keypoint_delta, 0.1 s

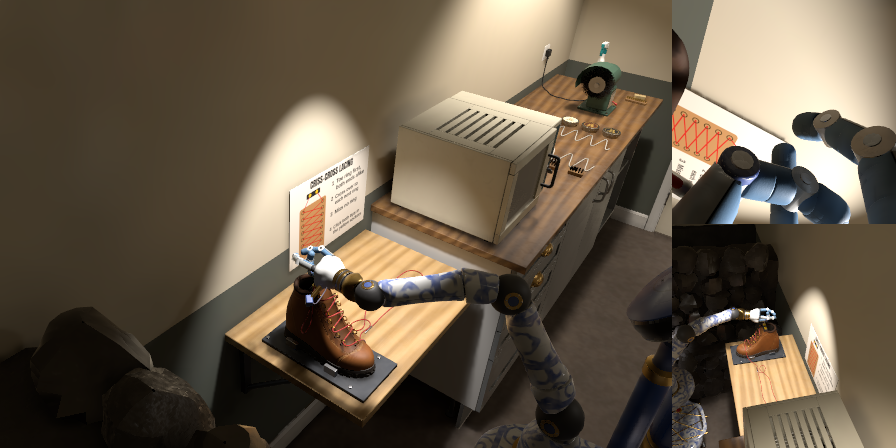R -47 939 1277, -68 11 72, -7 -99 9, 23, tips 0 28 99, 13 8 147, -13 8 147. Base. Camera 2038, 3 54 84, 100 -5 0

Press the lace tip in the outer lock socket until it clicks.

R498512502498490503500499500t500497504i501501500m500501500 B500500500
